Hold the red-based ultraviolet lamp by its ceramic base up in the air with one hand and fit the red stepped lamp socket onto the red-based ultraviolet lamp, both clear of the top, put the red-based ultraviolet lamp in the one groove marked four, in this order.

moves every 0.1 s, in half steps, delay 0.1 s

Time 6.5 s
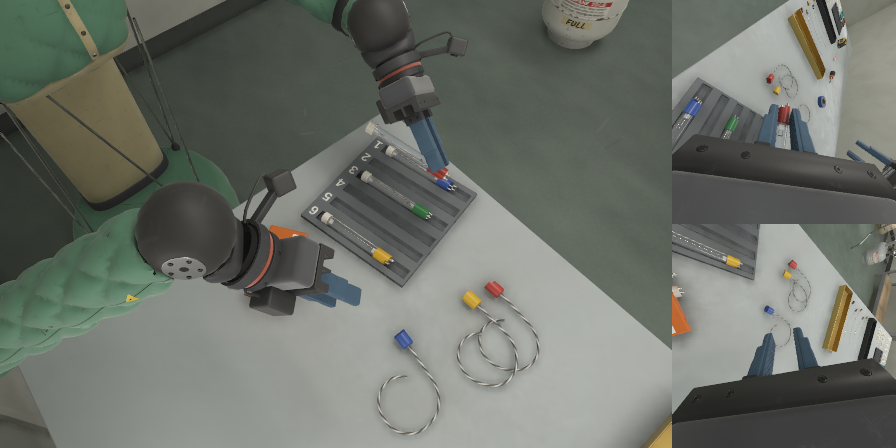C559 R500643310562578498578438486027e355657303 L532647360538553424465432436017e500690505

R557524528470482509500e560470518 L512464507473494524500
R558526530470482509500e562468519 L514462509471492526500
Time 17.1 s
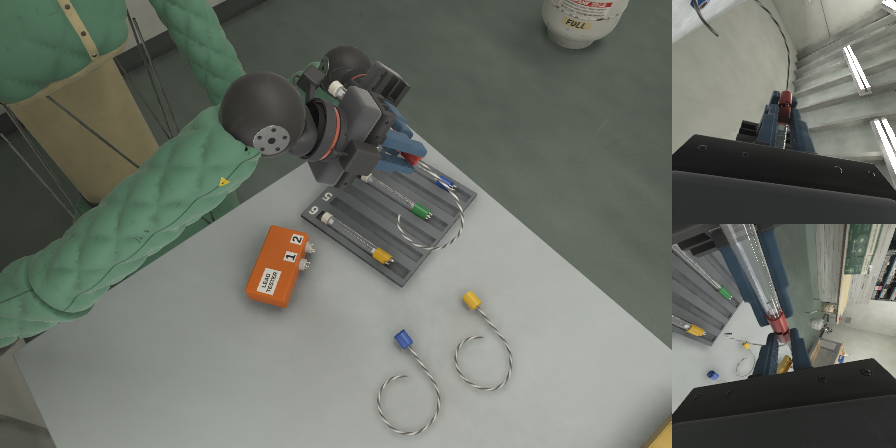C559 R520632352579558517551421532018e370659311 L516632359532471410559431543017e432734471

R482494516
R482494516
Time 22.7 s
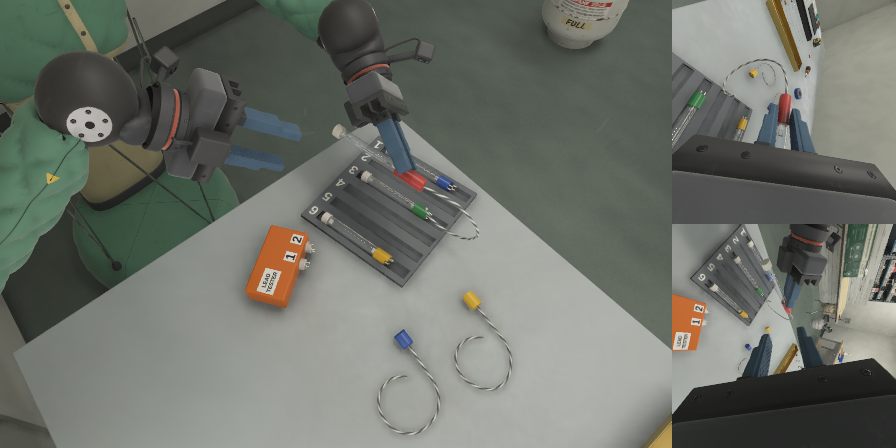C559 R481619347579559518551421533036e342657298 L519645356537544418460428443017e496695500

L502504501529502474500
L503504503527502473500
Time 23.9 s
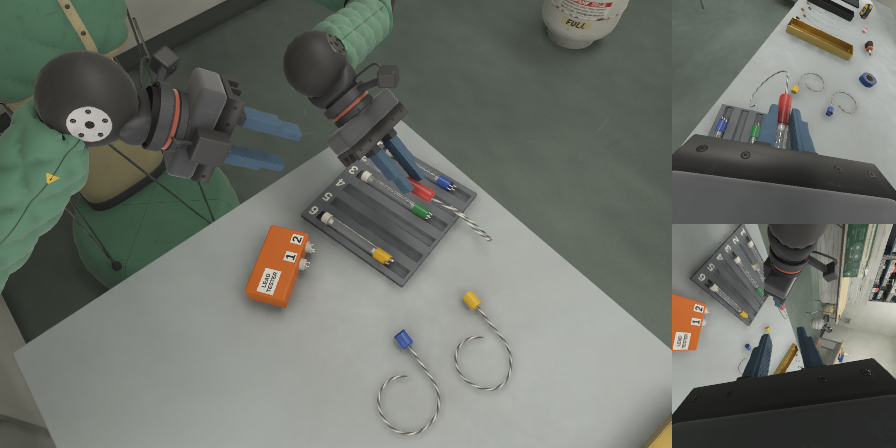C559 R481619347579559518551421533036e342657298 L522657356564555446436498423017e512673501

L499574502e542412531
L497560500e535424518
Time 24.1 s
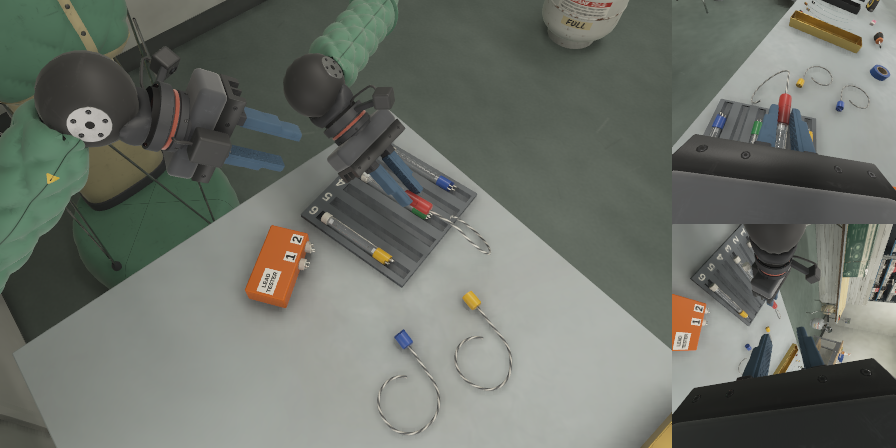C559 R481619347579559518552421533036e342657298 L523664356565554447437500423017e514668503

L497540500e526440506
L497522500e514468499
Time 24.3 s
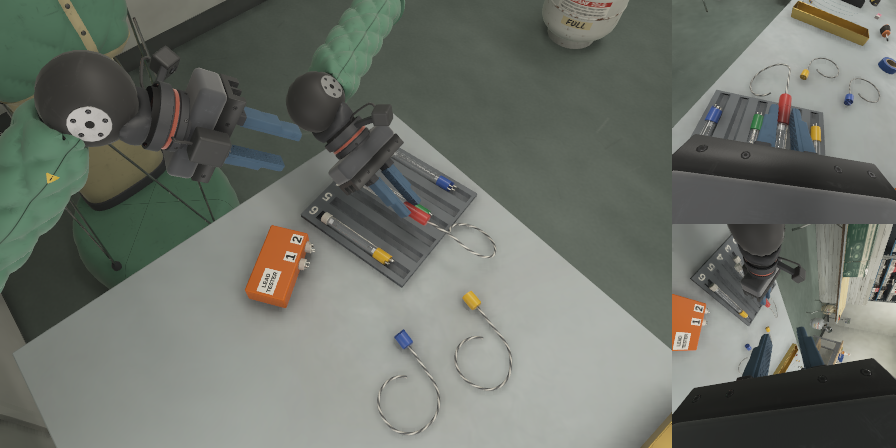C559 R481619347579559518551421533036e342657298 L523672356565554447436500423017e519657507

hold
hold
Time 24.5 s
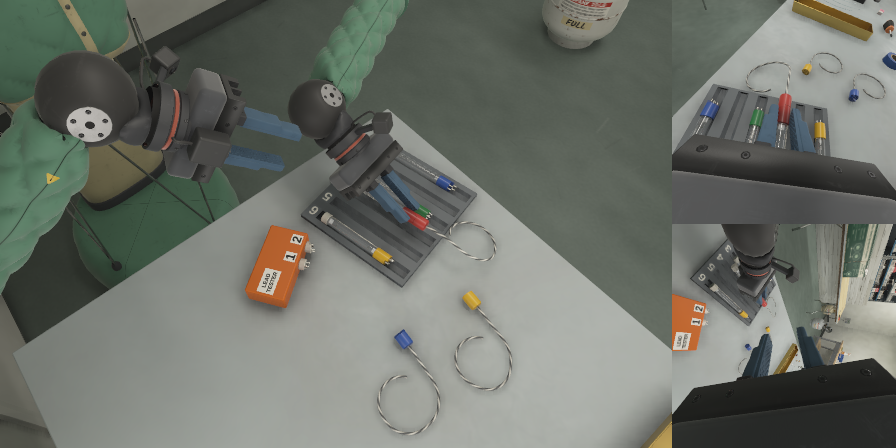C559 R481619347579559518551421533036e342657298 L523674356565554446436500423017e520655507

hold
L497496500
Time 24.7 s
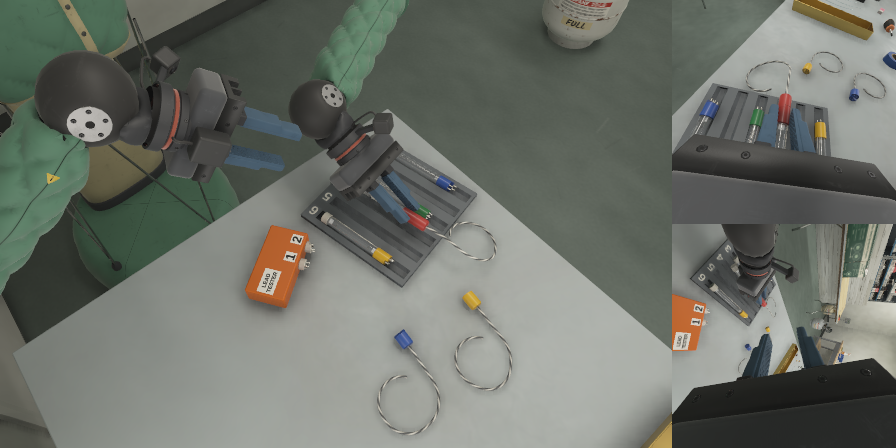C559 R481619347579559518551421533036e342657298 L523674356564555446436500423017e520655507

hold
L497496500501500498500
R496496499
hold
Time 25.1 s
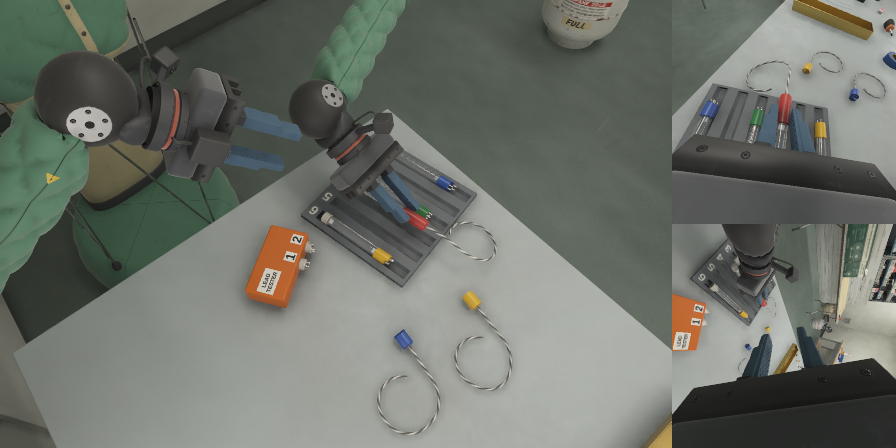C559 R481619347579559518551421533036e342657298 L523674356565555447436500423017e520655507

hold
hold
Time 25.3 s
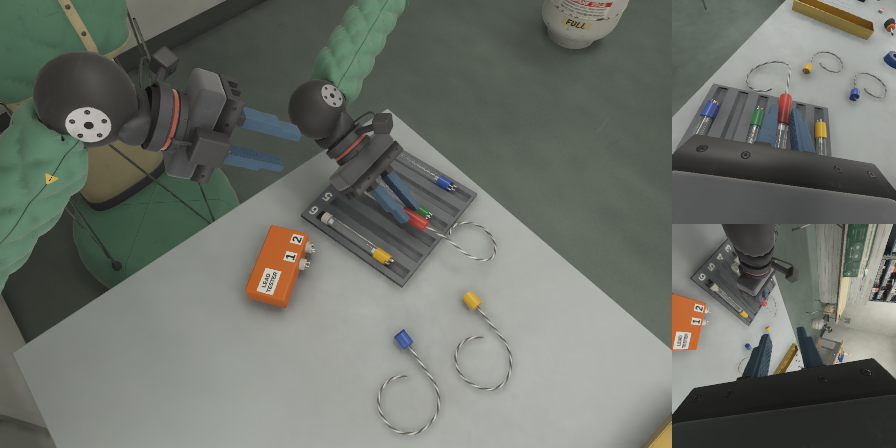C559 R481619347579559518551421533036e342657298 L523674356565555447436500423017e520655507

L497508500e507482495
L497522500e515460494
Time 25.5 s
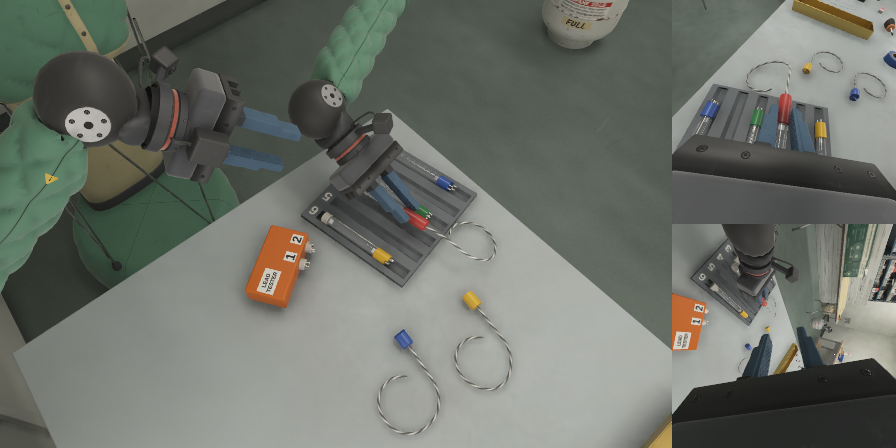C559 R481619347579559518552421533036e342657298 L522675356565555447436500423017e520653507

L500524500e518450491
L497524500e516454490
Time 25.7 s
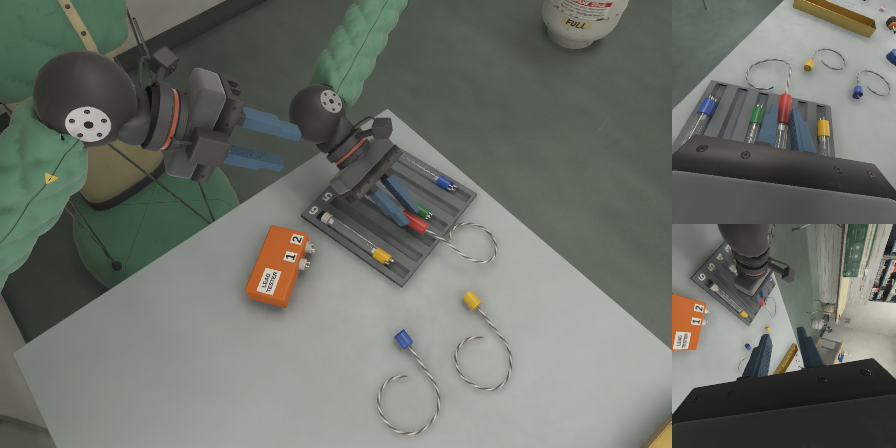C559 R481619347579559518551421533036e342657298 L523678356565554447436500423017e522648507

L497518500e513458487
L499514502e510466488
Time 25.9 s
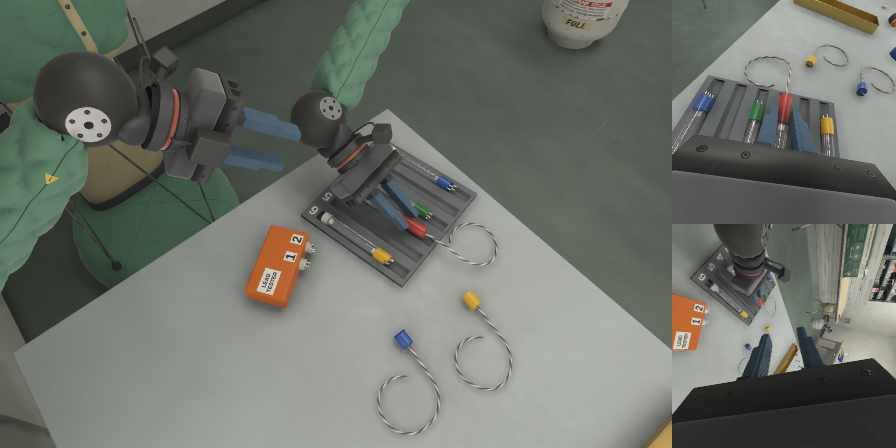C559 R481619347579559518551421533036e342657298 L523681356565554447436500423017e524643506

L499506502e506480489
hold
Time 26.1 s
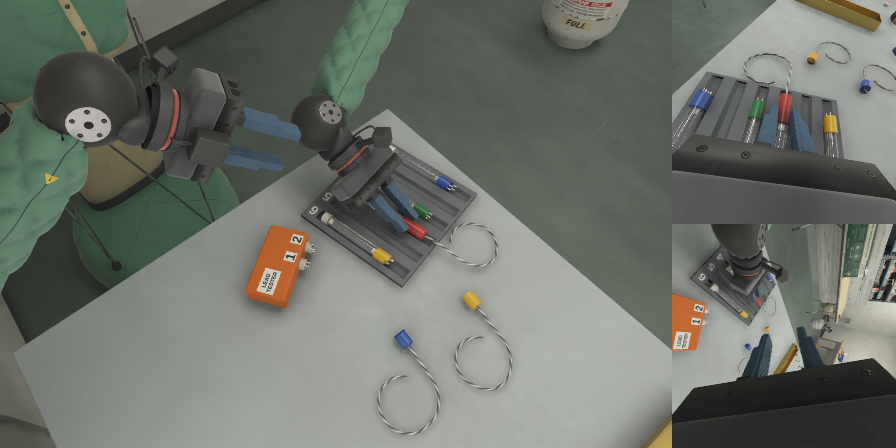C559 R481619347579559518551421533036e342657298 L523682356565554447436500423017e524641506

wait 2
L497496500500500500510
hold
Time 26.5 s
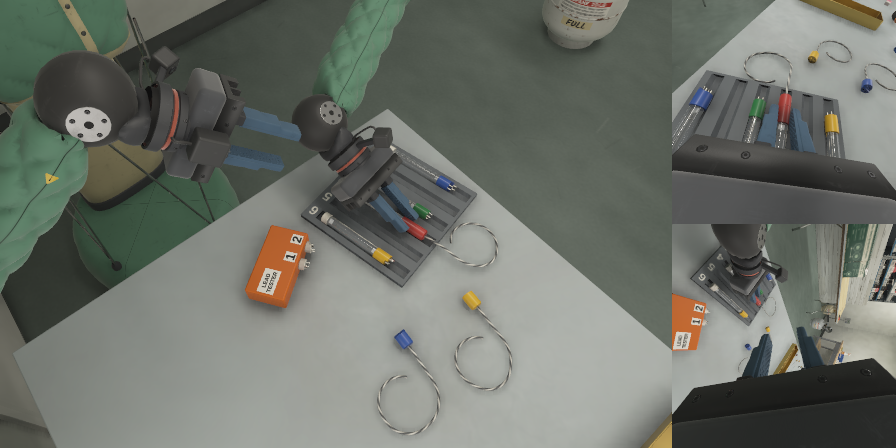C559 R481619347579559518551421533036e342657298 L523682356565555447436500423017e525640506

hold
hold
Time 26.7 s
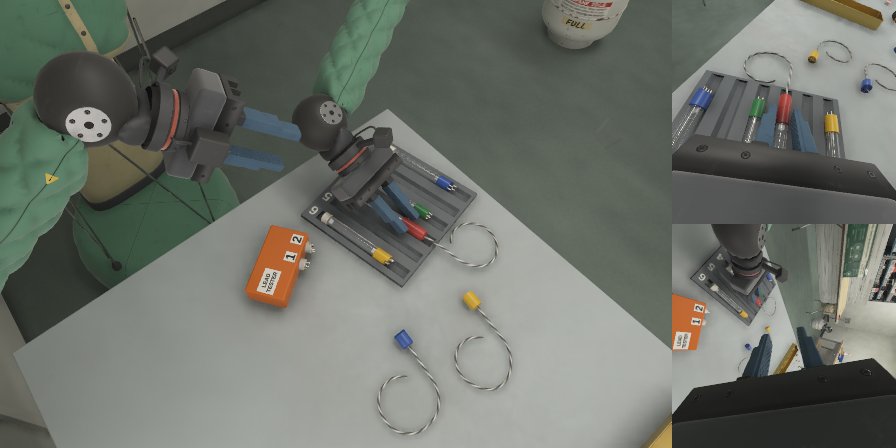C559 R481619347579559518551421533036e342657298 L523682356565555447436500423027e525640506

L493490502
L489476507
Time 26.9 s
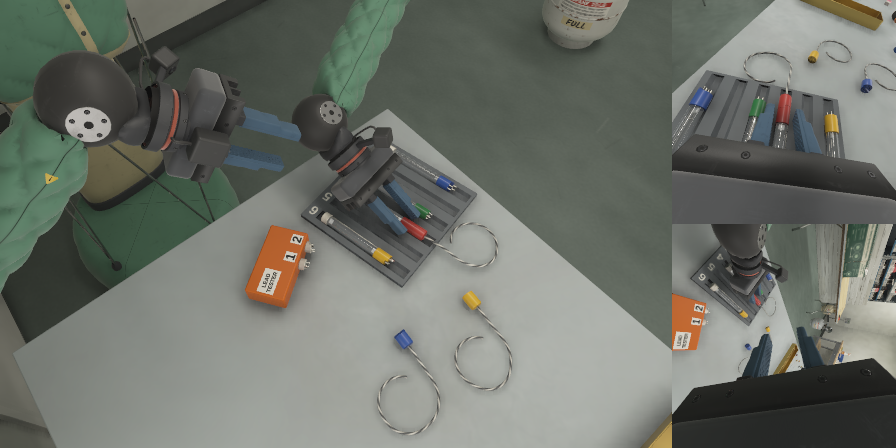C559 R481619347579559518551421533036e342657298 L523682357565555447436500423027e525640506

L481458513
L471442520
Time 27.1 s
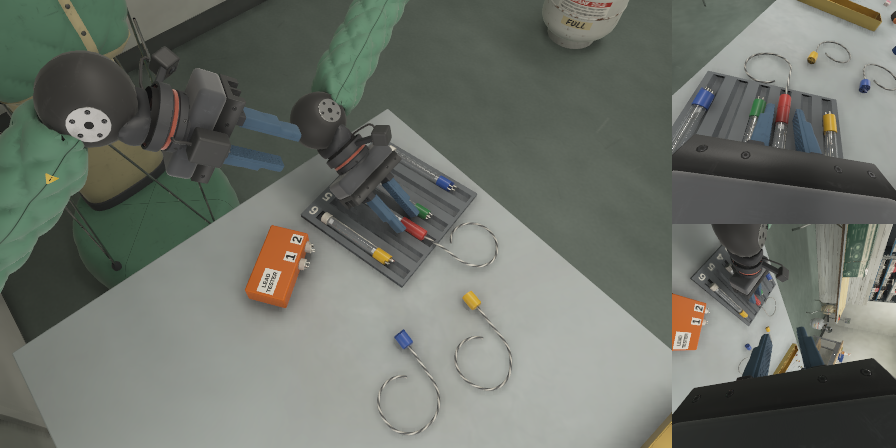C559 R481619347579559518551421533036e342657298 L522679358565555447436500423027e525639507

L460434530500500500523
L452430540e505474517
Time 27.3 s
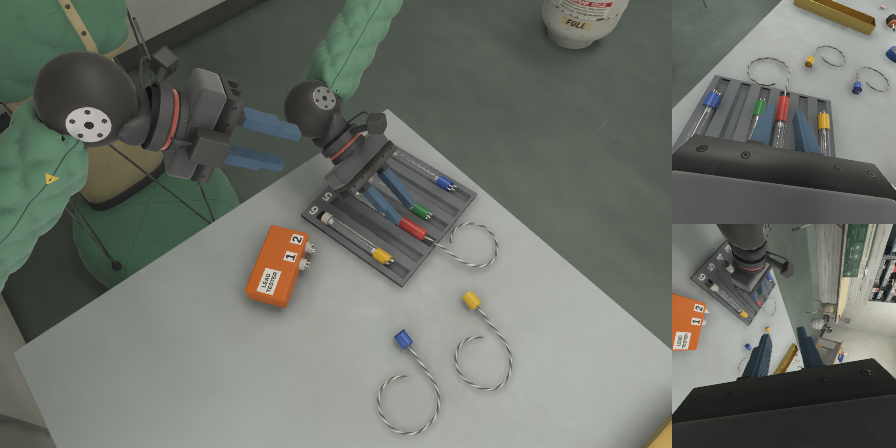C559 R481619347579559518551421533036e342657298 L519673360565555447436500423027e525637508

L448436548e504476521
L449442546e503478518
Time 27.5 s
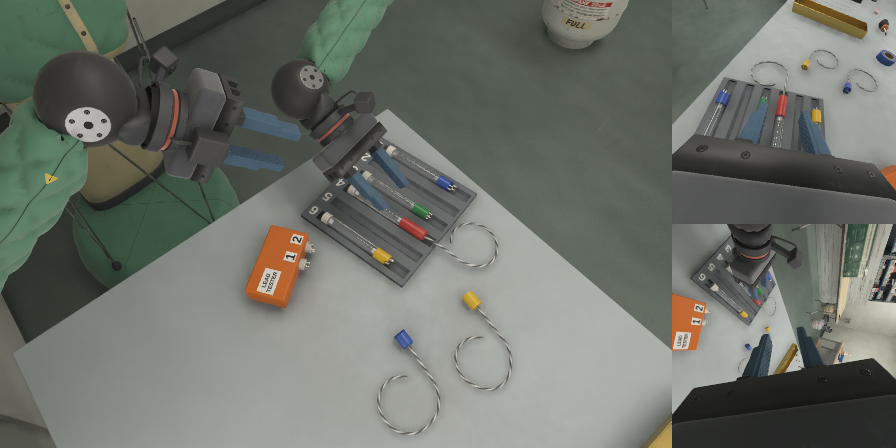C559 R481619347579559518551421533036e342657298 L514666365565555447436500423050e526633511

L457456537
L470468524
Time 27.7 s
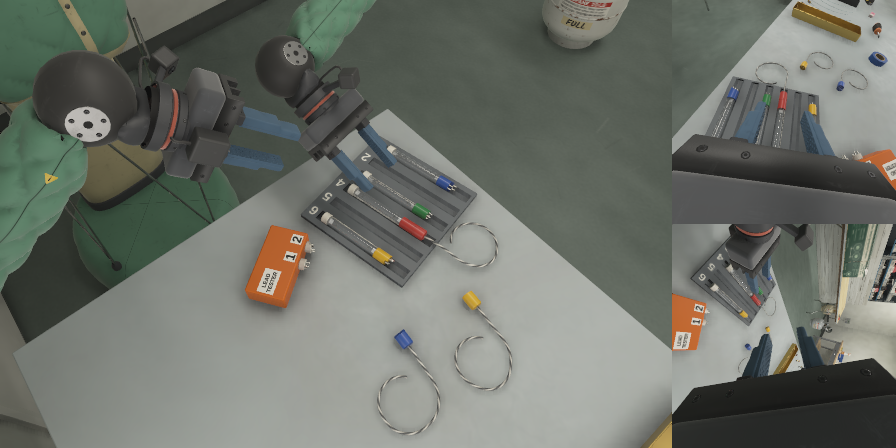C559 R481619347579559518551421533036e342657298 L509661370564555447436500423050e526631513

L481482513
L492490506
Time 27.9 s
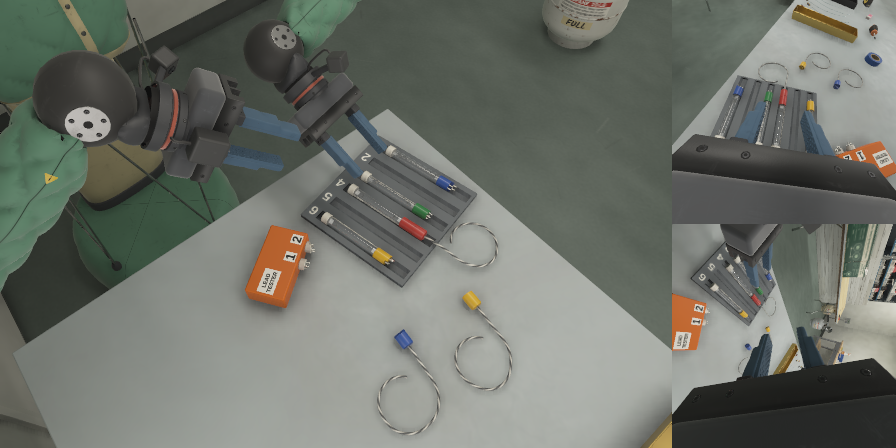C559 R481619347579559518551421533036e342657298 L506658372564555447436500423050e526631514

hold
hold
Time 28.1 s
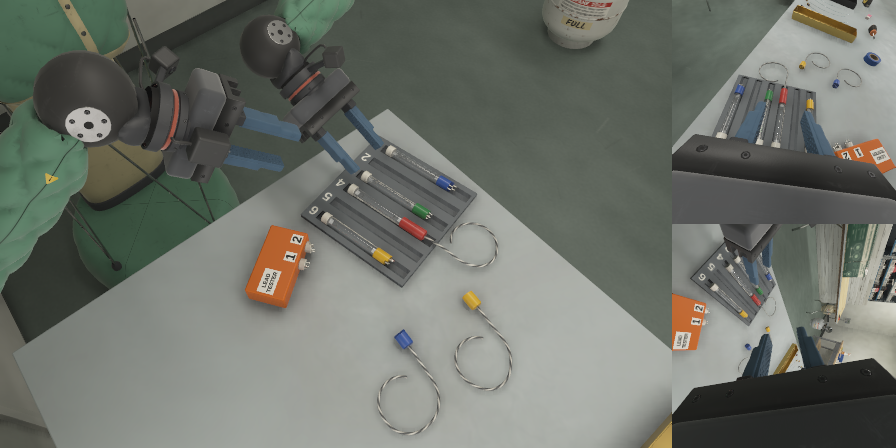C559 R481619347579559518551421533036e342657298 L506658372564555447436500423050e526631514

hold
hold
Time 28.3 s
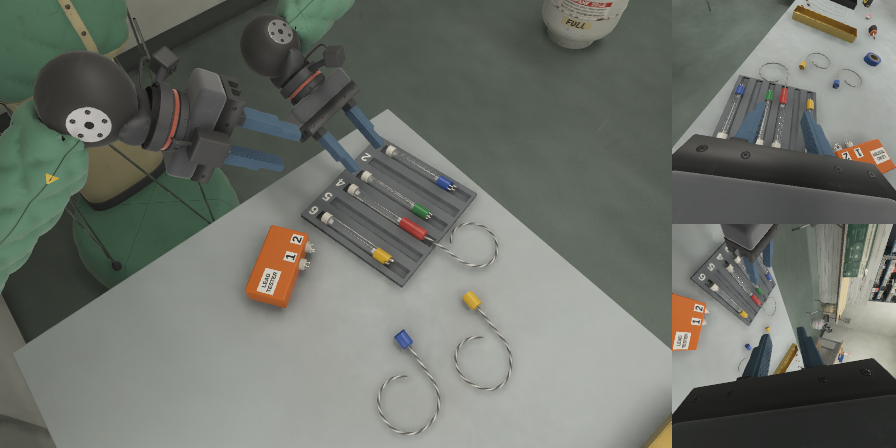C559 R481619347579559518551421533036e342657298 L506658372564555447436500423050e526631514

hold
hold
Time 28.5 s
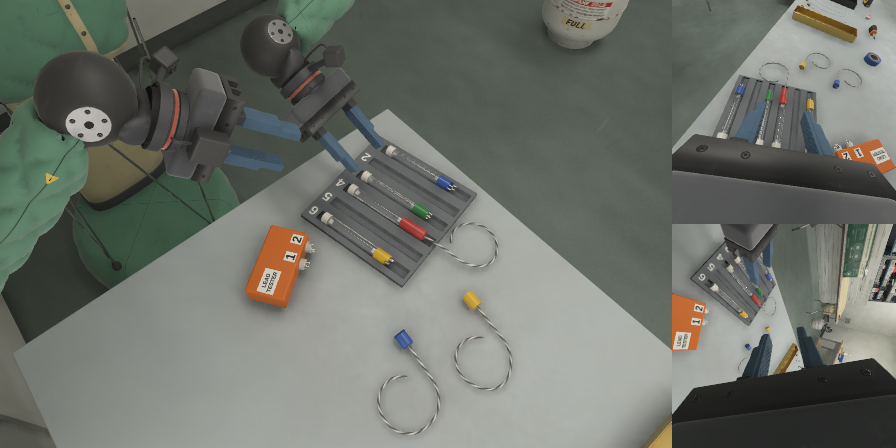C559 R481619347579559518551421533036e342657298 L506658372565555447436500423050e526631514

hold
hold
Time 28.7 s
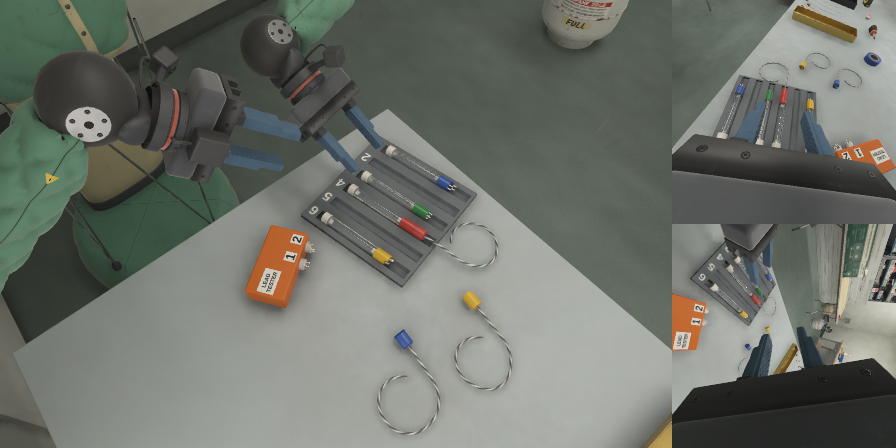C559 R481619347579559518551421533036e342657298 L506658372565555447436500423050e526631514

hold
hold
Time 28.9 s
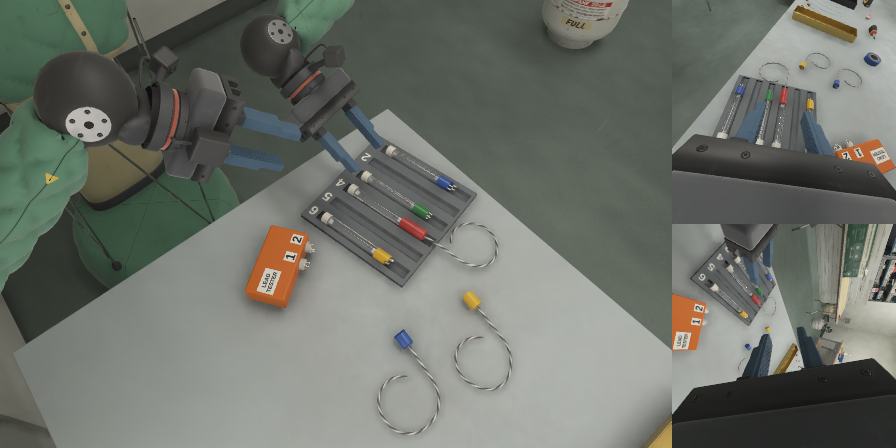C559 R481619347579559518551421533036e342657298 L506658372565555447436500423050e526631514

done
